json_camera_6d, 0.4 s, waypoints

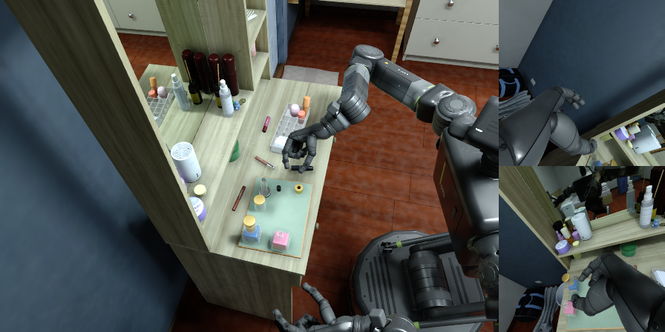R 124 2 1078, -28 96 6, -85 -27 45, 16, tips 15 24 124, 16 67 125, 6 43 74, -10 40 66, -21 39 59. L 98 303 867, -59 -48 65, 75 -63 21, 70, tips 15 -4 124, 24 -90 125, 6 -90 125, -10 -40 67, -21 -39 60. Base. Camera 1154, -9 -56 -82
{"right": {"position": [0.124, 0.002, 1.078], "rotation": [-0.445, -0.072, -0.893, -0.852, -0.274, 0.447], "gripper": 0.016, "thumb": [0.015, 0.024, 0.124], "index": [0.016, 0.067, 0.125], "middle": [0.006, 0.043, 0.074], "ring": [-0.010, 0.040, 0.066], "little": [-0.021, 0.039, 0.059]}, "left": {"position": [0.098, 0.303, 0.867], "rotation": [-0.306, -0.609, -0.732, 0.746, -0.631, 0.213], "gripper": 0.070, "thumb": [0.015, -0.004, 0.124], "index": [0.024, -0.090, 0.125], "middle": [0.006, -0.090, 0.125], "ring": [-0.010, -0.040, 0.067], "little": [-0.021, -0.039, 0.060]}, "base": [0.000, 0.000, 0.000]}

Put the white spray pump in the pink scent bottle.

{"right": {"position": [0.097, -0.013, 1.141], "rotation": [-0.470, 0.107, -0.876, -0.850, -0.324, 0.416], "gripper": 0.006, "thumb": [0.016, 0.034, 0.122], "index": [0.016, 0.059, 0.123], "middle": [0.006, 0.044, 0.073], "ring": [-0.010, 0.040, 0.064], "little": [-0.021, 0.040, 0.058]}, "left": {"position": [0.088, 0.289, 0.957], "rotation": [-0.240, -0.701, -0.672, 0.912, -0.399, 0.090], "gripper": 0.071, "thumb": [0.015, -0.004, 0.124], "index": [0.024, -0.090, 0.125], "middle": [0.006, -0.089, 0.125], "ring": [-0.010, -0.040, 0.066], "little": [-0.020, -0.039, 0.060]}, "base": [0.000, 0.000, 0.000]}
